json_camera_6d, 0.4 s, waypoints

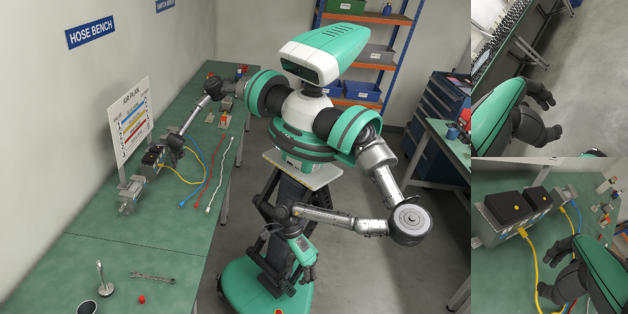R -299 35 1492, -4 83 55, -19 -55 81, 32, tips 15 23 124, 24 70 126, 6 70 125, -10 40 66, -21 39 60. L 191 367 949, -6 83 55, -67 -45 59, 32, tips 15 -23 124, 24 -71 125, 6 -71 125, -10 -40 66, -22 -39 59. Base. Camera 992, 6 -83 -56
{"right": {"position": [-0.299, 0.035, 1.492], "rotation": [-0.981, 0.076, -0.181, -0.192, -0.550, 0.813], "gripper": 0.032, "thumb": [0.015, 0.023, 0.124], "index": [0.024, 0.070, 0.126], "middle": [0.006, 0.070, 0.125], "ring": [-0.010, 0.040, 0.066], "little": [-0.021, 0.039, 0.060]}, "left": {"position": [0.191, 0.367, 0.949], "rotation": [-0.741, 0.333, -0.583, -0.668, -0.449, 0.593], "gripper": 0.032, "thumb": [0.015, -0.023, 0.124], "index": [0.024, -0.071, 0.125], "middle": [0.006, -0.071, 0.125], "ring": [-0.010, -0.040, 0.066], "little": [-0.022, -0.039, 0.059]}, "base": [0.000, 0.000, 0.000]}

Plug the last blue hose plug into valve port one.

{"right": {"position": [-0.269, 0.086, 1.444], "rotation": [-0.797, 0.288, -0.531, -0.600, -0.480, 0.640], "gripper": 0.033, "thumb": [0.015, 0.022, 0.124], "index": [0.023, 0.071, 0.125], "middle": [0.006, 0.071, 0.125], "ring": [-0.010, 0.040, 0.066], "little": [-0.021, 0.039, 0.060]}, "left": {"position": [0.191, 0.366, 0.949], "rotation": [-0.741, 0.332, -0.584, -0.668, -0.449, 0.593], "gripper": 0.032, "thumb": [0.015, -0.023, 0.124], "index": [0.024, -0.071, 0.125], "middle": [0.006, -0.071, 0.125], "ring": [-0.010, -0.040, 0.066], "little": [-0.021, -0.039, 0.059]}, "base": [0.000, 0.000, 0.000]}
